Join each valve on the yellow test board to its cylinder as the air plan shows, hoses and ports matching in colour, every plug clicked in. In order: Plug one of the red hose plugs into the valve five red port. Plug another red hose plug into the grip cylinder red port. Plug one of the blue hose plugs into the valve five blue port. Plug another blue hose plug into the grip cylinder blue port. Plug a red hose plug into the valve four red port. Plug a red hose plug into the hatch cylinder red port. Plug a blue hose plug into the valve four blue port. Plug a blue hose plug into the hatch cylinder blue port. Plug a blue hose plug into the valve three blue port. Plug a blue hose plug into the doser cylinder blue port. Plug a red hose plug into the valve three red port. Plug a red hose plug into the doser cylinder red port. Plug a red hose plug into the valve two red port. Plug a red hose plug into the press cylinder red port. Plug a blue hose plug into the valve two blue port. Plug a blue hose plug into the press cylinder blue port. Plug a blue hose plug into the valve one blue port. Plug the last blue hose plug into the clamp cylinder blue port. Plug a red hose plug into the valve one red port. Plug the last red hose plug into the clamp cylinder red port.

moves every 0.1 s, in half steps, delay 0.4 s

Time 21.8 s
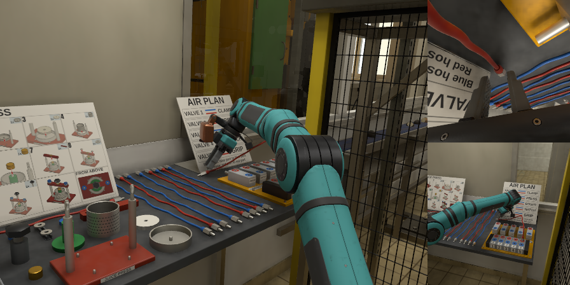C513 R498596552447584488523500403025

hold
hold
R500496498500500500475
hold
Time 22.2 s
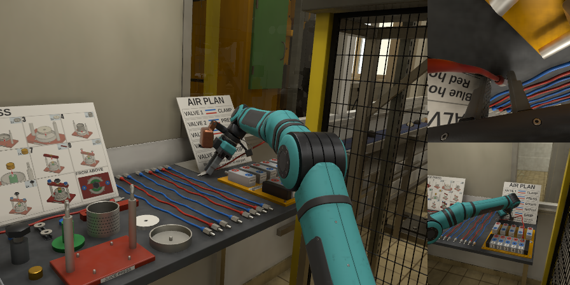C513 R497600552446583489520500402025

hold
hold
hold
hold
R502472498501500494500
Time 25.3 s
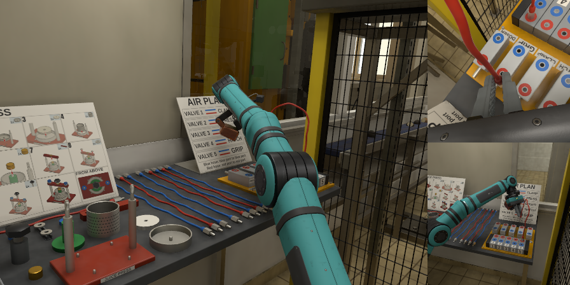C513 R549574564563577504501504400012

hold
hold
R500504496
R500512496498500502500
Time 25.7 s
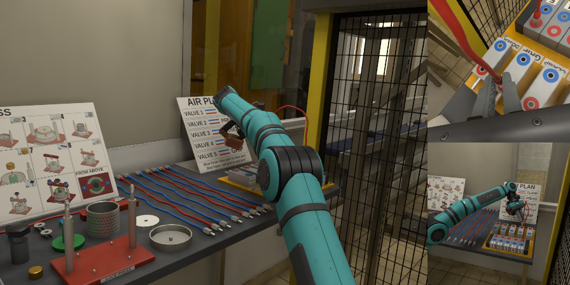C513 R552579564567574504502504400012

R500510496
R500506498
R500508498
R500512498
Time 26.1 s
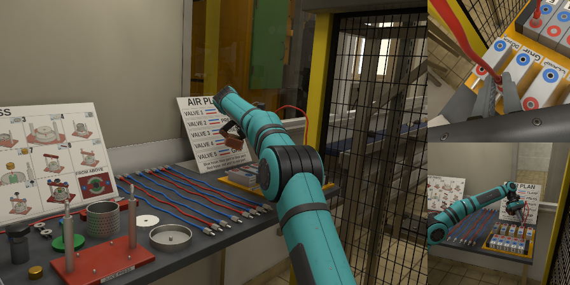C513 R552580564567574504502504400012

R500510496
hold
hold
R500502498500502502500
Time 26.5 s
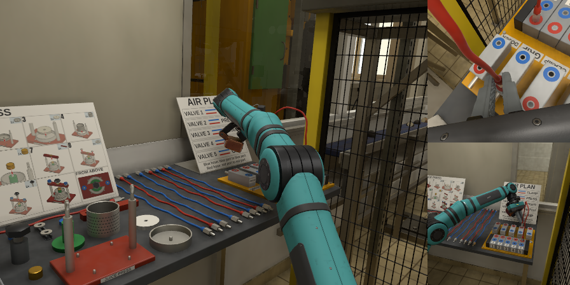C513 R552582564566575504502503400012

hold
hold
R502506498498500502500
R502512498
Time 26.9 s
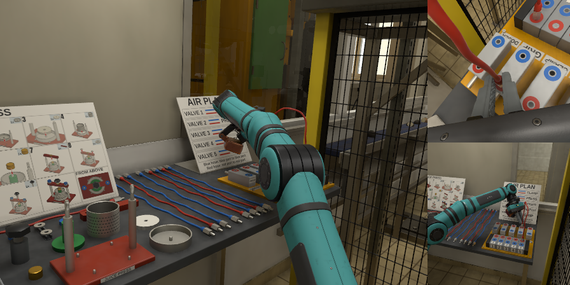C513 R552583564567574504502504400012

R502518498498500504500
R500520498
R500524498
R500528500
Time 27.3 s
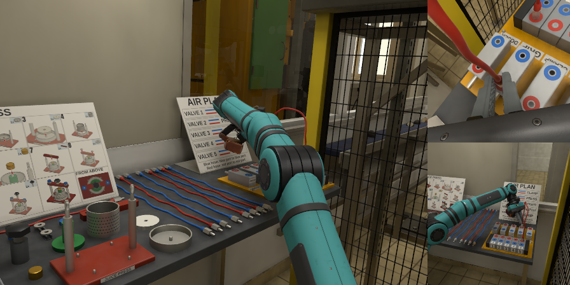C513 R552583564566575503501503400012

hold
hold
R504500498
R504490498
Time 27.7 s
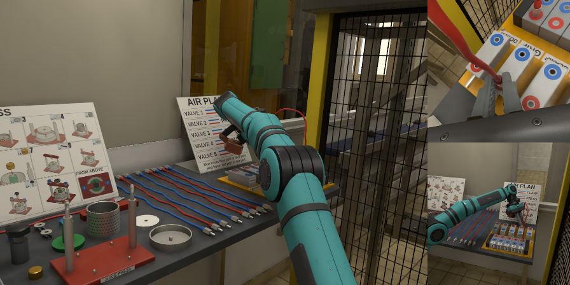C513 R552585564566575503501503400012

R504486498
hold
hold
hold
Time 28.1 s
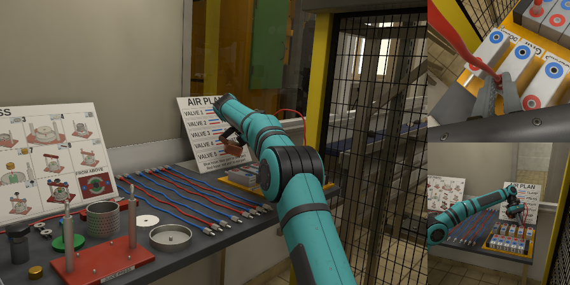C513 R552586564565576502501502400012

hold
R500496496500500500500
hold
hold
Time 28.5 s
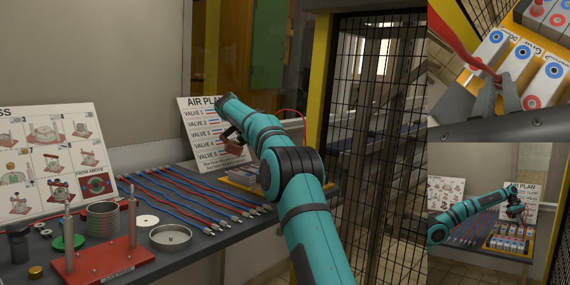C513 R552586564564577502501502400012

hold
R502496496500500500510
R502496496500500500507
hold
R500496498
R496492498502500498500
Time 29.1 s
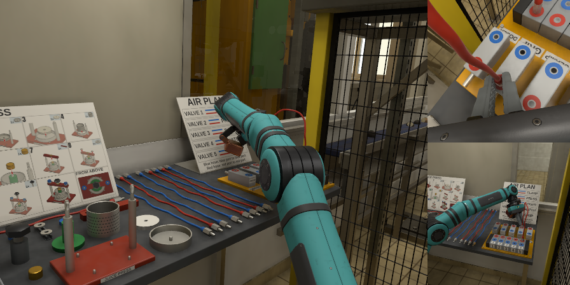C513 R552586564564577502501502400014

R480472498
R460452496
R440436496500504500500
R430432493502506500500
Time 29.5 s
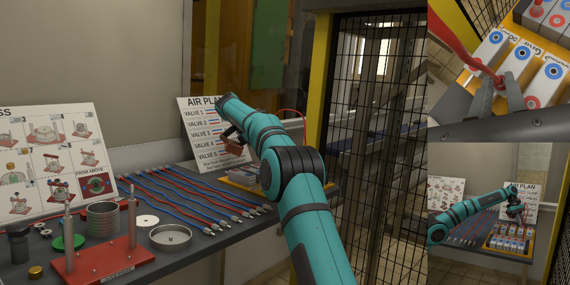C513 R552586564564577502501502400019

R432440492512502500500
R434446487522496500500
R426444473526498502500
R414448460524502504500
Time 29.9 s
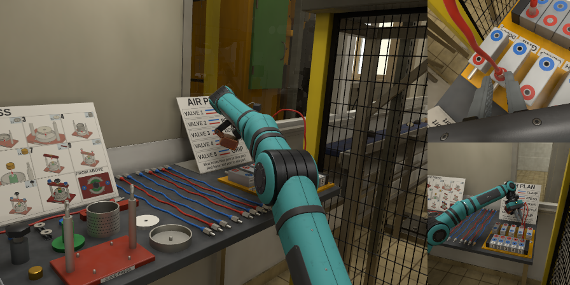C513 R544577564565576502500502400019

R406464444520506506500
R409476427518508508503
R414484416518510510500
R415490411519510513500
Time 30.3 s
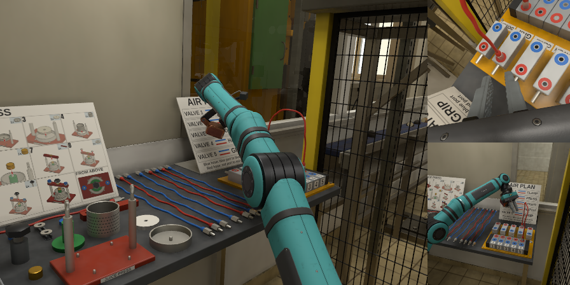C513 R530567561564576511500515401019

R419494411517510515500
R427496412511514517500
R450498425498520518500
R477506437486526518500
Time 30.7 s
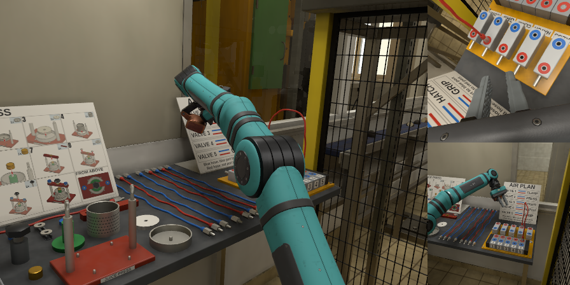C513 R513563548561577517493527404022

R509514437481532516500
R531522429478534511500
R554528420477536507500
R569536414478536504500
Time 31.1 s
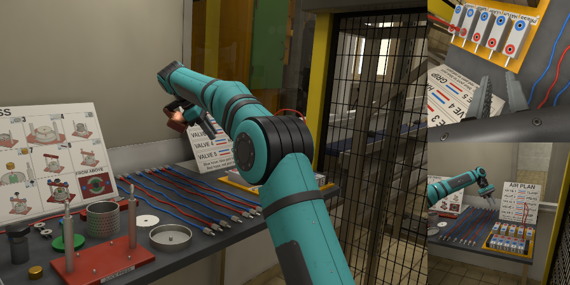C513 R501563533555582515481530407022

R578538411479536502500
R578538409483536502500
R578540411483534503500
R578540410484532501500
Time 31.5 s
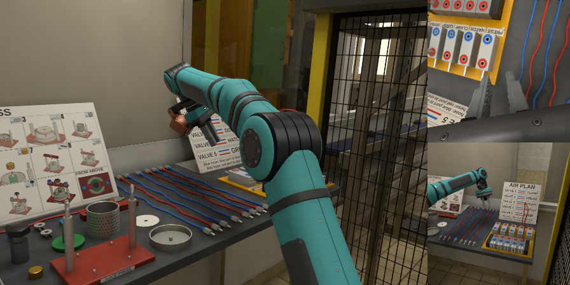C513 R507568521551586492459516410022

R578542413484530499500
R573542415486528498500
R563544427489524499500
R551544438493518501500
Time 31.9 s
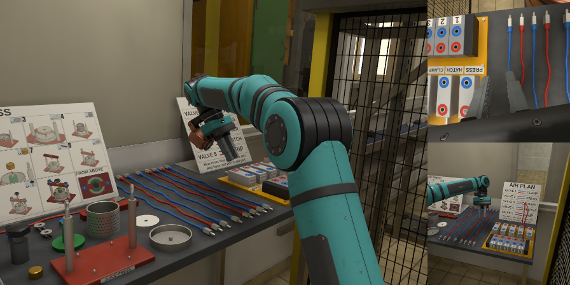C513 R522576504546585472440506420022

R535544459497512500500
R520538475
R509524490500504500500
hold
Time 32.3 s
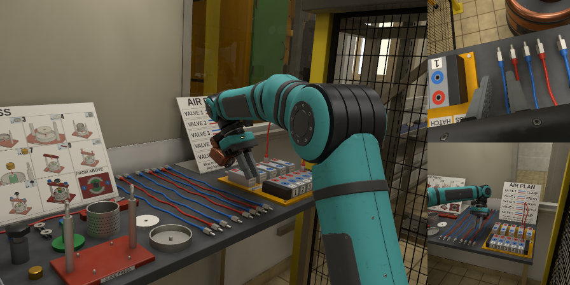C513 R535585489540581458427500431022

R500498497
hold
hold
R503520497500496500500
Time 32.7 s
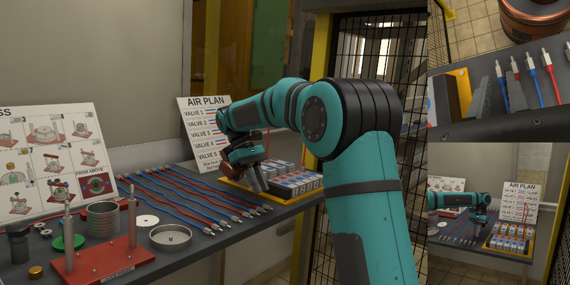C513 R538592485538581455424500434022

R507542495500492500500
R507552495498492499500
R505540494500492500500
R503522497
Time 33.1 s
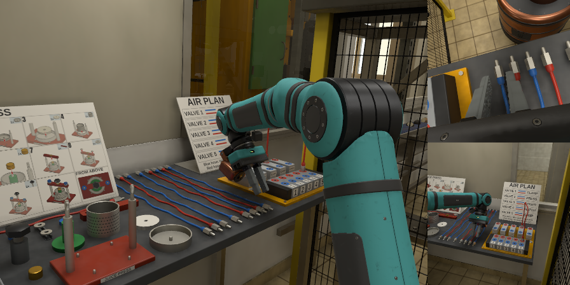C513 R538593485538581456425500434022

R501508496501498499500
hold
hold
hold
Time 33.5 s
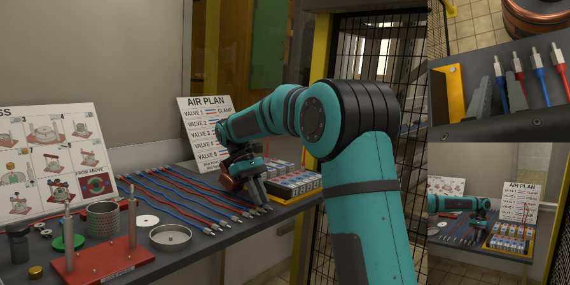C513 R539601485541581457428500430022

R501496499501500501478
hold
R500496497500500500500
R500498497
hold
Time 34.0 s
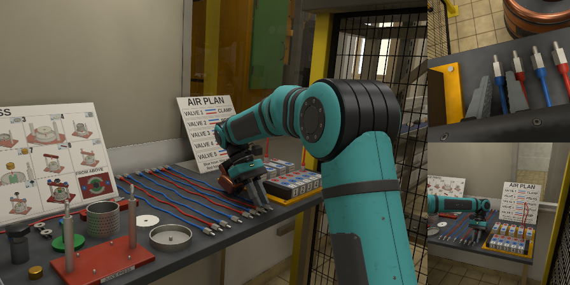C513 R539601485542580457428500430022

hold
R503474497504500504500
R504448496509500508500
R513420490516500515500
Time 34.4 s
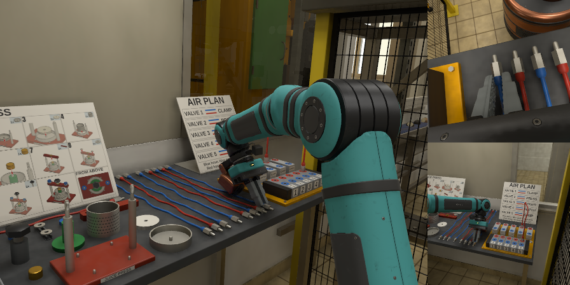C513 R539601485542580457428500430012

R521410487522500521500
R529402484526500525500
R532400481529500528500
R535400481530500529500
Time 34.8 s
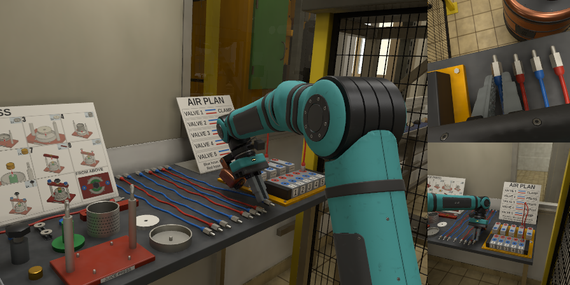C513 R540594484538584461428500430012

R535402481532500528500
R537408485532500528500
R538416495530500529500
R541438515530500529500
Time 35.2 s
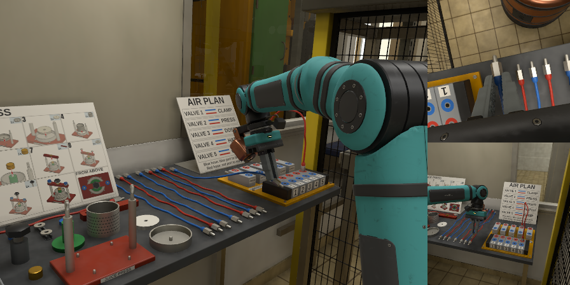C513 R546576481522595477428500430012

R544460537530500529500
R548484560530502529500
R549498573532502528500
R552504578532500528500
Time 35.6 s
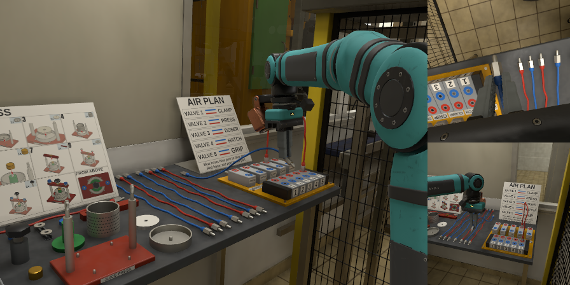C513 R553561481504600496428500430012

R551506579533500529500
R553508578532500530500
R555512575532500531500
R558516572532500528500
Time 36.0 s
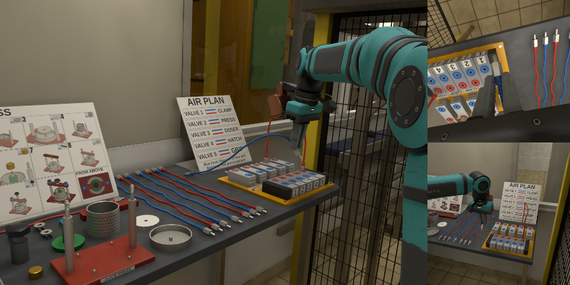C513 R562559494485598515428500431011

R562522571532502528500
R561526570530502529500
R562528568532500530500
R560532568530500529500
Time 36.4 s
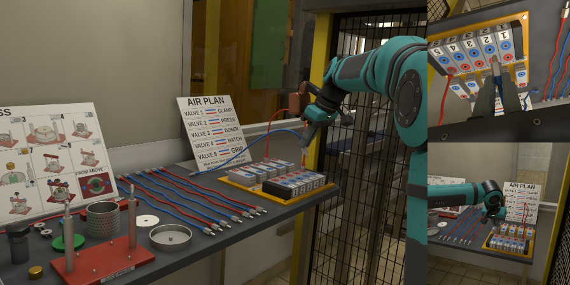C513 R572562509467588534428500431011

R557536568530500526500
R539544566524502521500
R521550556516502515500
R499548544509500508500
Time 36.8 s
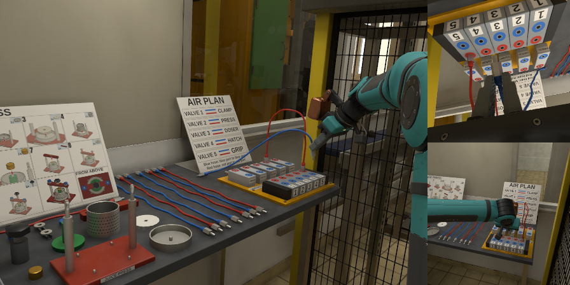C513 R583567522452573549428499431011

R492540531
R493522516
hold
R500498497
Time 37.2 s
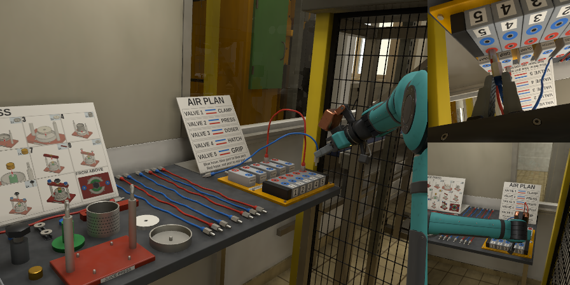C513 R588576533445561557428500431012

hold
hold
hold
R500504497504500498500
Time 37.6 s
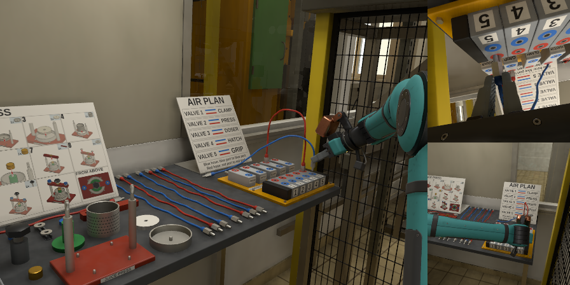C513 R588580536445560558428500431012

R500510497506500497500
R500510497506500497500
R500506497
R500508497
R500512497
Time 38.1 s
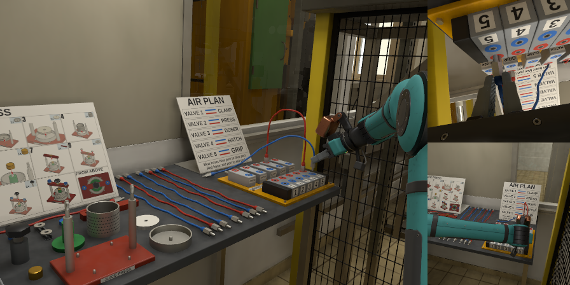C513 R587581536445560558428501431012

R500510497
hold
hold
hold
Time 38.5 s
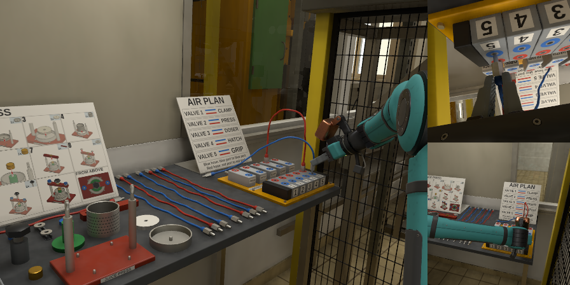C513 R587583536446560559428503431012

hold
R500506497
R501512499499500501500
R501518499
R500520497
R499524499
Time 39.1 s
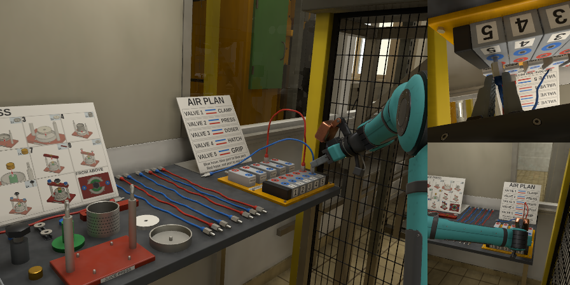C513 R587584536446559560428503431012

R500526500
R500522500
R499516499
R499506499
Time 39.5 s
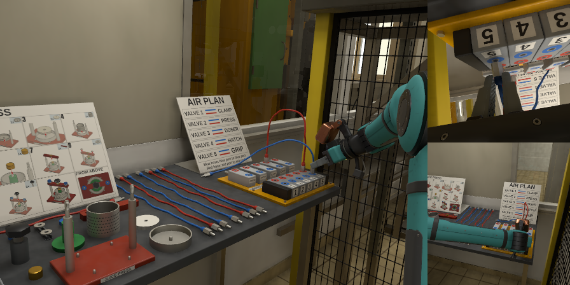C513 R587585535445558560428503431012

R499494499
R499492499
hold
R499492499
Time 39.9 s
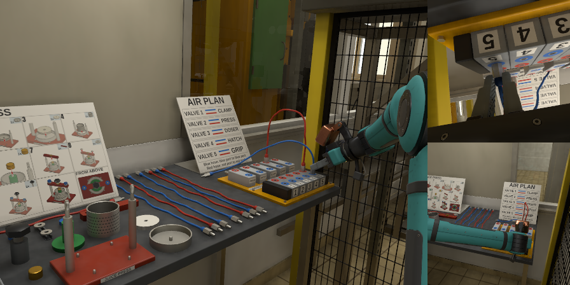C513 R588586535445558560428503431012

hold
hold
R500496497500500500500
hold
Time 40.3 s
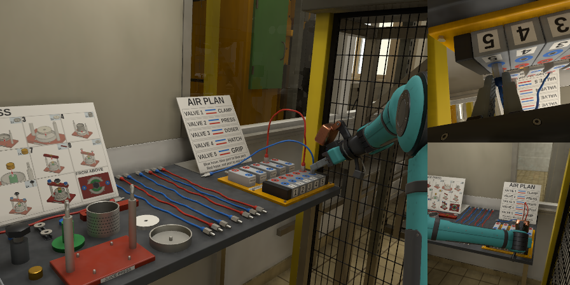C513 R588586536446560559428502431012

hold
hold
R500496497500500500510
R500496497500500500507
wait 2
R504490493501500501500
R514470480
R512450464501496499500
